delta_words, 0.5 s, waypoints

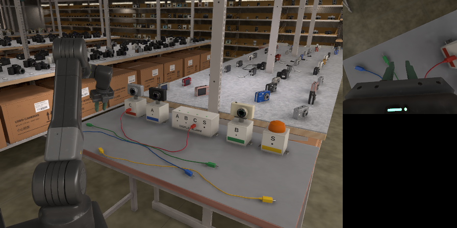R -378 475 1336, -26 91 34, 80 0 61, 30. Base. Camera 570, 0 35 94, 100 0 0

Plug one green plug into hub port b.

R left 42 down 32 near 29 ccw 26 B500500500
